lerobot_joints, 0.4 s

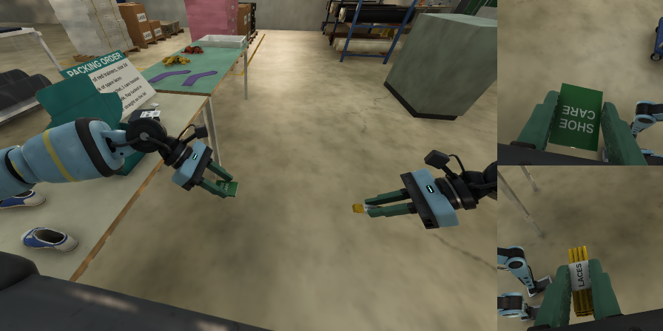R joints 100 70 -83 108 -55 58 -63, 462 -232 172, 3 74 -67, 100 -4 0, 19. L joints 97 57 -77 114 -69 54 -41, 459 127 179, 3 -74 -68, -100 -4 0, 44. Torso joints 431. Base. Camera 180 15 544, 70 13 -71, 18 -98 0
{"right_j1.pos": 100.5, "right_j2.pos": 69.7, "right_j3.pos": -83.0, "right_j4.pos": 108.3, "right_j5.pos": -54.7, "right_j6.pos": 57.7, "right_j7.pos": -62.8, "right_grip.pos": 17, "left_j1.pos": 97.2, "left_j2.pos": 57.3, "left_j3.pos": -77.3, "left_j4.pos": 113.8, "left_j5.pos": -69.4, "left_j6.pos": 53.6, "left_j7.pos": -41.4, "left_grip.pos": 40, "t1.pos": 431.2, "forward.pos": 0.0, "left.pos": 0.0, "turn_left.pos": 0.0}

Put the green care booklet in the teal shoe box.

{"right_j1.pos": 100.5, "right_j2.pos": 69.5, "right_j3.pos": -83.0, "right_j4.pos": 108.1, "right_j5.pos": -54.7, "right_j6.pos": 57.8, "right_j7.pos": -62.8, "right_grip.pos": 0, "left_j1.pos": 97.1, "left_j2.pos": 57.2, "left_j3.pos": -77.3, "left_j4.pos": 113.6, "left_j5.pos": -69.3, "left_j6.pos": 53.6, "left_j7.pos": -41.6, "left_grip.pos": 31, "t1.pos": 431.2, "forward.pos": 53.5, "left.pos": -30.8, "turn_left.pos": 6.9}
